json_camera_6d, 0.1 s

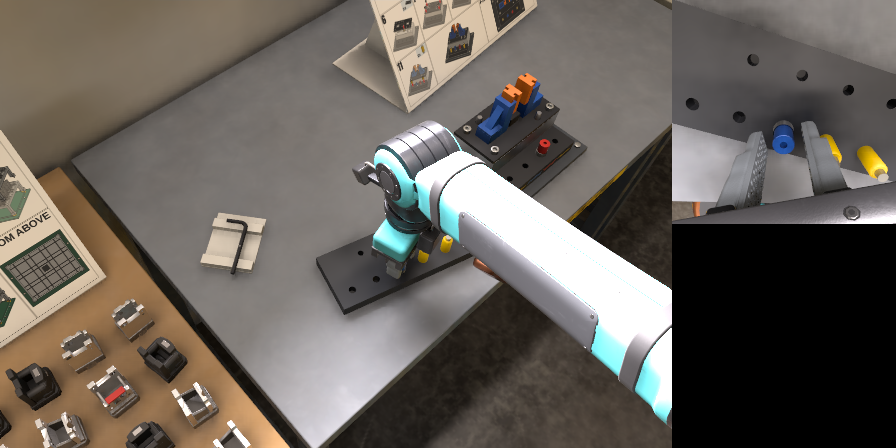R 96 52 890, 0 54 84, 55 -70 45, 30. Camera 823, 0 -54 -84
{"arm": {"position": [0.096, 0.052, 0.890], "rotation": [-0.837, -0.461, 0.295, 0.547, -0.705, 0.452], "gripper": 0.030}}

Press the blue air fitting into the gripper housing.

{"arm": {"position": [0.097, 0.053, 0.891], "rotation": [-0.837, -0.461, 0.295, 0.547, -0.705, 0.451], "gripper": 0.030}}
